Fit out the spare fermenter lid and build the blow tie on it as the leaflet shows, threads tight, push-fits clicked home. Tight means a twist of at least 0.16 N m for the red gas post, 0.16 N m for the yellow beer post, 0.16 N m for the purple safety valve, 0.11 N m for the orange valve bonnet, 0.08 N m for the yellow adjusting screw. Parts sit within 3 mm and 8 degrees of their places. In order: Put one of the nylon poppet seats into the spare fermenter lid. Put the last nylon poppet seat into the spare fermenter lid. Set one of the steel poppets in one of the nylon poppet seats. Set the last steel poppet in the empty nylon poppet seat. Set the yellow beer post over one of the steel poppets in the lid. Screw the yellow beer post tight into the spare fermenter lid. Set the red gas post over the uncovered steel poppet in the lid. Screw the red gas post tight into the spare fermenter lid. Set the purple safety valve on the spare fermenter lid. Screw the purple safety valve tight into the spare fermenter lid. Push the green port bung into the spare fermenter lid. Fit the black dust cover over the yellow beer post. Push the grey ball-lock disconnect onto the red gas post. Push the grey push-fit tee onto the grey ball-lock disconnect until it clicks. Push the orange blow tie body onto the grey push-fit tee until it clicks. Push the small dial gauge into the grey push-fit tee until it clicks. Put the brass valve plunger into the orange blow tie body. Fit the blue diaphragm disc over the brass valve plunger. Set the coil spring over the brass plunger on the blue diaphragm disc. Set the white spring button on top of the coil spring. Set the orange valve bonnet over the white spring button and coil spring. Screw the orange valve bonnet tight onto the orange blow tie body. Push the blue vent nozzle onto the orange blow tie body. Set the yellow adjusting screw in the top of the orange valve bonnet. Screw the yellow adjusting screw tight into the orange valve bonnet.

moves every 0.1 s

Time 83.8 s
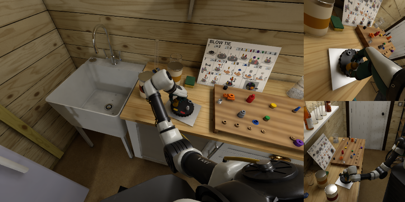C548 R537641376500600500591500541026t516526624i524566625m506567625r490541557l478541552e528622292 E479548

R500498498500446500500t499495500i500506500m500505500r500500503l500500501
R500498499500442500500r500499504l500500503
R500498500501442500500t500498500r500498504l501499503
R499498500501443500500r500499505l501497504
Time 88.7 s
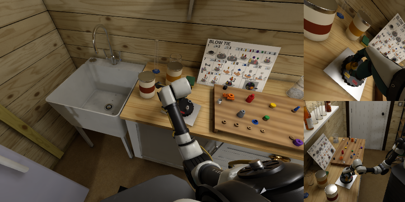C548 R537641376500600500524500597026t515527625i523569625m507567625r490540566l479539559e546628283 E479548

R499498499500493500500t500510497i500495499m499496498r500500499l500501499
R499498499500514500500t500519494i499490498m500492497r500500497l500500497
R499498500500529500500t500520494i499491498m500491497l501500497
R498498500501537500500r500500497l501501497
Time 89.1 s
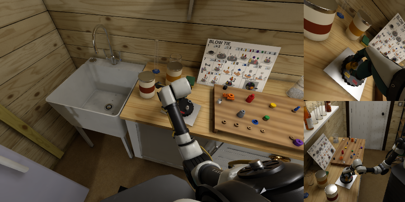C548 R536641376500600499536501593022t513529624i524566625m506566625r490540563l479539557e542628283 E479548

R499498499501535500500t504520494i499492498m500490497r500500497l501501497
R500498499500523500500t508522493i499491498m499488496r500500497
Rt511524492i498490497m499486495r500500497l500500498
Rt513526491i498490497m499485494r500501497l500500498
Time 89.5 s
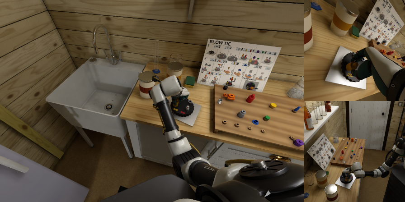C548 R537641376500600500564500576020t508530623i524565625m506565625r490540560l479540554e535626286 E479548

Rm500487494l500500498
Ri498489496r500501498l500501498
hold
R499498499500501500500t513526490i497489496m499488495r499501499
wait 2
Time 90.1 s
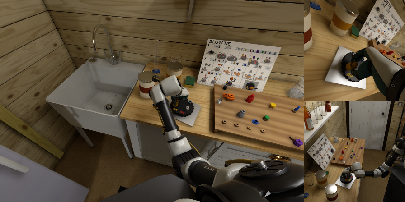C548 R537641376500600500565500576020t509530623i524565625m506565625r490542557l478541551e534626286 E479548

R499498499500497499500t507513497i499494499m500494498
R499498499500493500500t500499500i501500500m500499500r501500500
Rt500498500i500502500m500502500
R499498499500498500500t500496500i500504500m500504500
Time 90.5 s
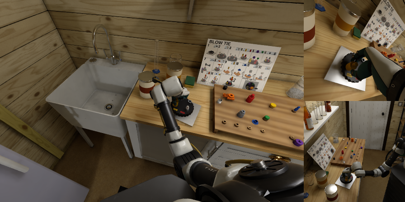C548 R537641376500600500559500580024t509528624i525567625m506566625r491542557l479541551e535627285 E479548

Rt502492500i500508500m500507500r500499502l500499502
R499496499t504492501i499506500m500507500r499499504l501498503
R502487499t505495501i499502500m500503500l500499505
R507477499500499500500t504497500i499501500m500502500r500499506
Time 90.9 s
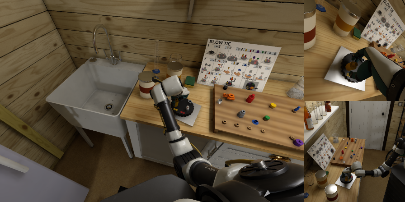C548 R537639376500600500559500581038t512520624i524574625m506574625r490541560l479539555e536627286 E479548

R522473498500496500500l500500502
R537477496500495500500t501499500r500500504l500500502
R551484496500495500500
R555491498500494500500l500500502
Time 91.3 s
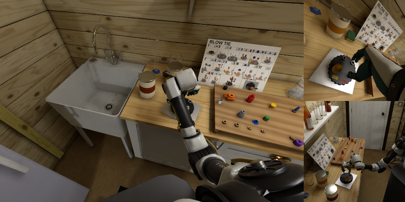C548 R551631375500600500554500584041t515519624i524574625m506575625r490540565l478539558e553625289 E479548

R553493502500492500500
R548494506500489500500l501500501
R544495509500485500500
R543495512500483500500
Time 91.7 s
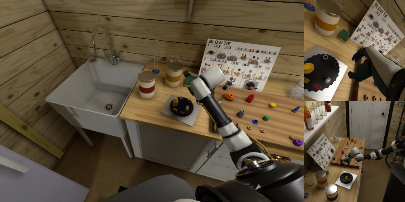C548 R571629378500600500541500591041t515519624i524574625m506575625r490540566l479539559e587612286 E479548

R544496513500483500500
R546496514501483500500
R549496516501482501500
R552495517500482501500
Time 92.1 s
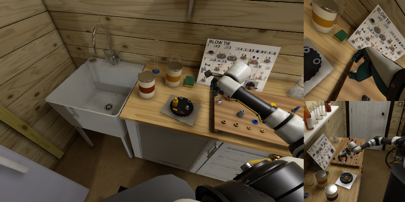C548 R590628384500600499517501599041t515519624i524574625m506575625r490540566l479539559e613580283 E479548

R550494517501483500500
R546494516501483500500
R543496512501484500500
R543498507500485500500
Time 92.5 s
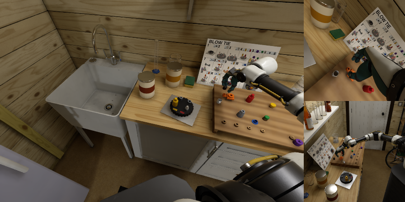C548 R610627390500600500493500600041t515519624i524574625m506575625r490540566l479539559e615571285 E479548

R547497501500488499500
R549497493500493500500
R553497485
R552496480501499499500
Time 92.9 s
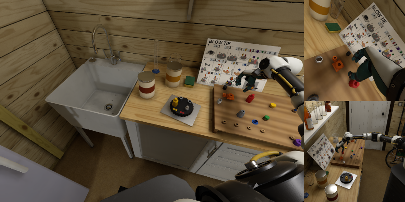C548 R631626389499600500482500598041t515519624i524574625m506575625r490540566l479539559e612572289 E479548

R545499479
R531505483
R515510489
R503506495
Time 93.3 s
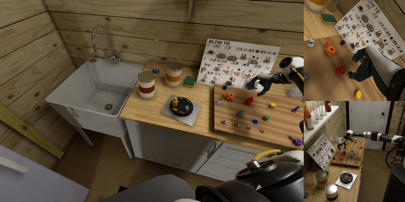C548 R645629383500600501481499598041t515519624i524574625m506575625r490540566l479539559e612571290 E479548

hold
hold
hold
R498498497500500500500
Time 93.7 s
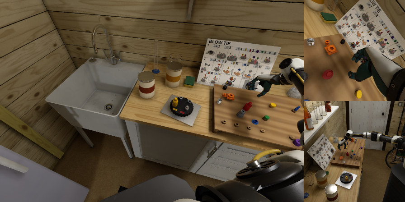C548 R646629383500600500481500598041t515519624i524574625m506575625r490540566l479539559e612572290 E479548

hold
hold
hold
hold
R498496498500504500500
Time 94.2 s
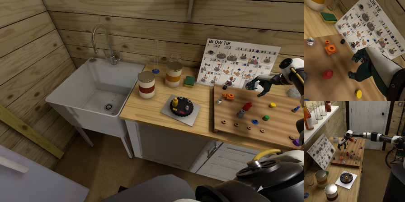C548 R646629383500600500481500598041t515519624i524574625m506575625r490540566l479539559e611572290 E479548

R498494499500509500500
R498496500500514500500
R497499500500517500500
R495502501500519500500
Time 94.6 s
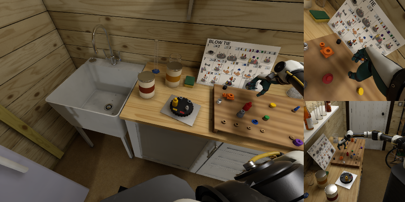C548 R646629384500600500498500600041t515519624i524574625m506575625r490540566l479539559e614569287 E479548

R495502502500520499500
R495501501500520500500
R495500499500520500500
R496498498501520500500
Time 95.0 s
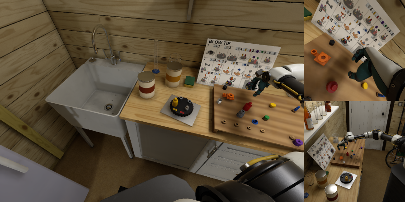C548 R645630385500600499526501597041t515519624i524574625m506575625r490540566l479539559e616567285 E479548

R496497497501520500500
R496496496500520500500
R496496495500521500500
R496496495500521500500
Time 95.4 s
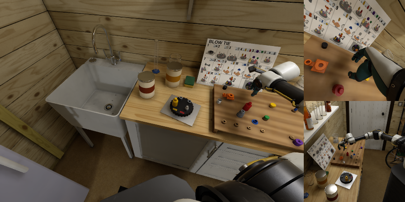C548 R644630385500600500552500585041t515519624i524574625m506575625r490540566l479539559e616568284 E479548

R496496495500520500500
R495496495500520500500
R495495495500520500500
R495495495500519500500
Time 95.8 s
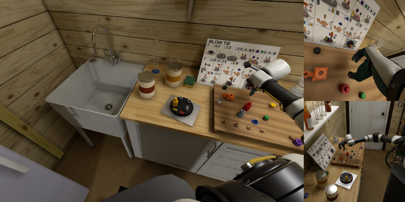C548 R642629384500600500574500567041t515519624i524574625m506575625r490540566l479539559e613577285 E479548

R496496494500519500500
R496496494500519500500
R496496494500520500500
R495496494500520500500
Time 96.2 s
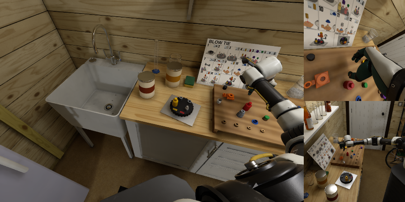C548 R641628382500600501590500544041t515519624i524574625m506575625r490540566l479539559e607585289 E479548

R494497492499520500500
R491496483499519499500
R486495473500519499500
R485495468500519500500
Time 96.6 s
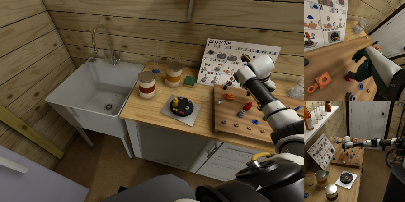C548 R638627375500600500599499517041t515519624i524574625m506575625r490540566l479539559e606587289 E479548

R486497470500519500500
R491503479499516500500
R494508489499511501500
R496507496499506501500
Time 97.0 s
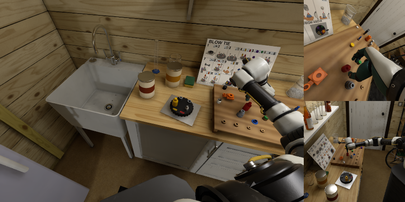C548 R634628368500600500600500494041t515519624i524574625m506575625r490540566l479539559e608587287 E479548

hold
R499498499500500500500
hold
hold
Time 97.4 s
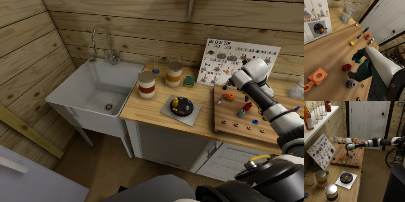C548 R634629367500600500600500492041t515519624i524574625m506575625r490540566l479539559e607588287 E479548

hold
hold
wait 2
R499498500
hold
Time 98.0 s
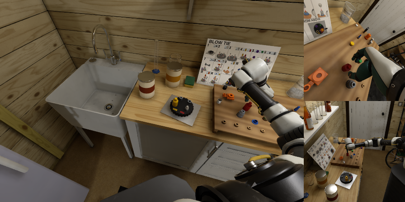C548 R634629367500600500600500493041t515519624i524574625m506575625r490540566l479539559e607588287 E479548

hold
hold
R499509499
R499519499
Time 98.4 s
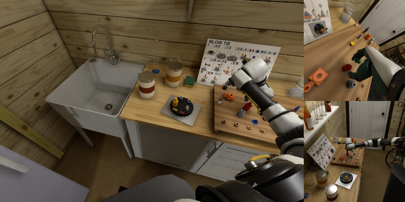C548 R634630368500600500600500493041t515519624i524574625m506575625r490540566l479539559e606589288 E479548

R499525499
R500522500t500505500i500496500m500495500
R499514500
R499505499t500505500i500496500m500495500
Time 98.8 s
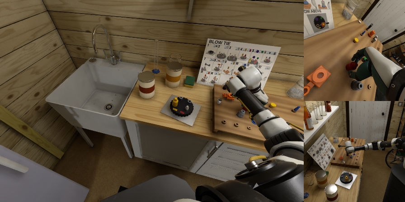C548 R634640368500600500600500493034t515522624i524571625m506571625r490540566l479539559e602595288 E479548

R499500499t500504500i500496500m500495500
Rt500504500i500496500m500495500
Rt500504500i500496500m500495500
Rt500499500i500496500m500499500
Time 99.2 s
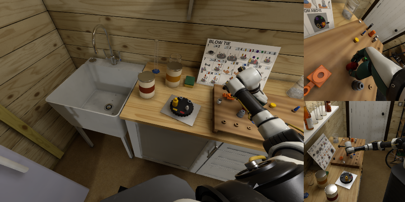C548 R634640368500600500600500493025t515526625i524566625m506566626r490540566l479539559e601596288 E479548

Rt500499500i500496501
Ri500496500
Rt501505499i500500499m500497499
Rt501512497i499498498m500494498r500500498l500500499
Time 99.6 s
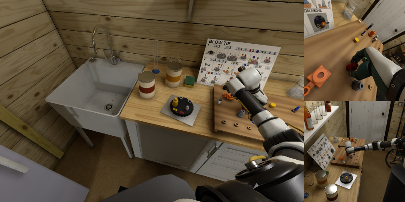C548 R634640368500600500600500493025t515524625i524564625m506565625r490540566l479539559e601596288 E479548

R499492499r500500497l500500497
R499485499t501512498i499495499r500500497
R499482499t501511498m499494498r500500497l501501498
R499484499r500500497l501501498
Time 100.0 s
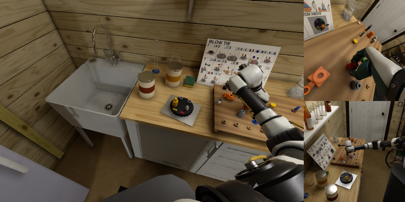C548 R634636368500600500600500493023t515527624i523565625m506565625r490540562l479540556e603593288 E479548

R499489498r500500497l501501498
Rt500511497r500500497l500500498
hold
Rr500501497l500500498
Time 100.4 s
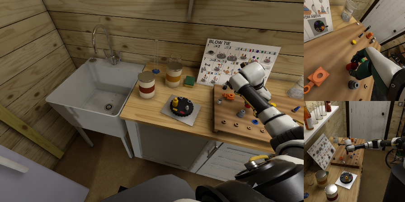C548 R634634368500600500600500493023t515527624i523565625m506565625r490540559l479540554e604591288 E479548

hold
R496494500
R491487501i499494498r499501499l500501499
R483485502500496500500
